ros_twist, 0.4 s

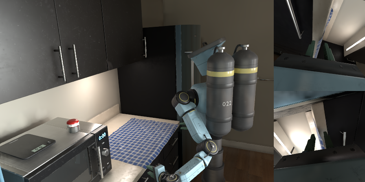R 339 64 912, 71 69 -16, -10 -12 -99, 29. L -115 520 911, 94 28 -17, 15 7 99, 29. Camera -1141 861 1678, 93 -27 -26, -30 -95 -7

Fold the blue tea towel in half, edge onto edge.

right_twist: {linear: {x: 0.062, y: 0.035, z: 0.001}, angular: {x: 0.05, y: 0.00, z: 0.00}}
right_gripper: {position: 0.026}
left_twist: {linear: {x: 0.060, y: 0.023, z: -0.006}, angular: {x: 0.02, y: -0.07, z: 0.00}}
left_gripper: {position: 0.026}
